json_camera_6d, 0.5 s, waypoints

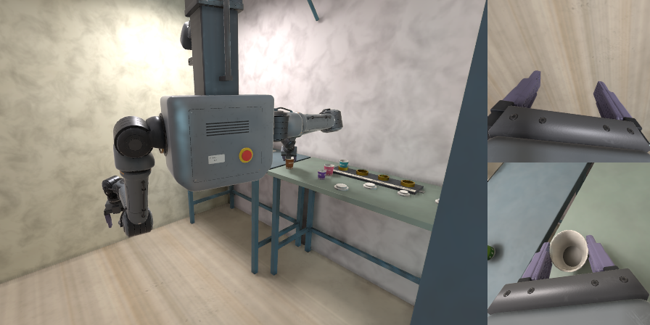R 301 -24 1620, 20 48 86, 96 7 -27, 60. L -602 296 1221, 3 93 36, 96 -12 25, 94. Base. Camera 1299, -1 -96 -28
{"right": {"position": [0.301, -0.024, 1.620], "rotation": [0.184, -0.877, 0.444, 0.961, 0.067, -0.267], "gripper": 0.060}, "left": {"position": [-0.602, 0.296, 1.221], "rotation": [-0.273, -0.344, 0.899, 0.962, -0.124, 0.245], "gripper": 0.094}, "base": [0.000, 0.000, 0.000]}

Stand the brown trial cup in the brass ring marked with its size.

{"right": {"position": [0.315, -0.048, 1.599], "rotation": [0.191, -0.877, 0.440, 0.959, 0.071, -0.273], "gripper": 0.054}, "left": {"position": [-0.602, 0.296, 1.221], "rotation": [-0.273, -0.344, 0.898, 0.962, -0.124, 0.245], "gripper": 0.094}, "base": [0.000, 0.000, 0.000]}
